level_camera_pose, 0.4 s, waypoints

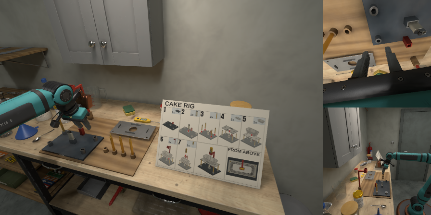R -391 464 665, 7 94 33, -97 -1 23, 36. Base. Camera 611, -2 49 87, 100 5 0
R402616416507594533403499523036 B500500500

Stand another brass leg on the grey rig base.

R432617402508594532403500524036
